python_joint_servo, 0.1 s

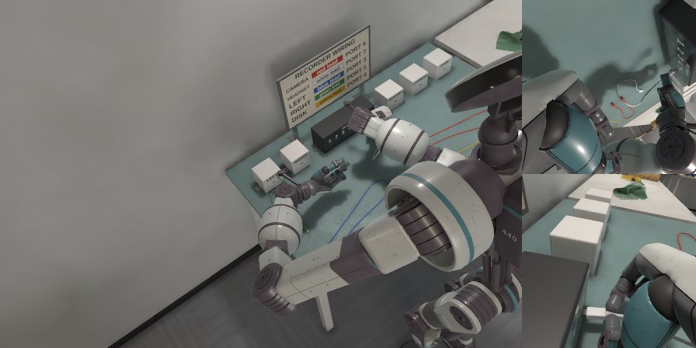R joints 31 5 -23 84 -33 -101 118, 707 -220 36, 36 -9 -93, -13 -99 4, 0, tips 24 43 133, 27 69 137, 9 56 79. L joints 41 46 -62 87 141 -55 73, 559 57 144, -9 -90 42, 0 42 91, 11, tips 21 -36 153, 23 -80 155, 9 -54 93. Torso joints 553. Base. Camera -343 649 1560, 59 -18 -79, -51 -84 -19
right.servo_j([0.533, 0.092, -0.393, 1.470, -0.574, -1.765, 2.052])
right.gripper.move(0.000)
right.move_thumb(0.024, 0.043, 0.133)
right.move_index(0.027, 0.069, 0.137)
right.move_middle(0.009, 0.056, 0.079)
left.servo_j([0.723, 0.803, -1.074, 1.519, 2.453, -0.961, 1.272])
left.gripper.move(0.011)
left.move_thumb(0.021, -0.036, 0.153)
left.move_index(0.023, -0.080, 0.155)
left.move_middle(0.009, -0.054, 0.093)
torso.move(0.553)
base.move(0.000, 0.000, 0.000)

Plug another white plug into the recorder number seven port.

right.servo_j([0.549, 0.085, -0.393, 1.446, -0.573, -1.768, 2.045])
right.move_thumb(0.026, 0.052, 0.129)
right.move_index(0.030, 0.058, 0.130)
left.servo_j([0.723, 0.800, -1.074, 1.513, 2.454, -0.964, 1.271])
left.move_middle(0.009, -0.054, 0.092)
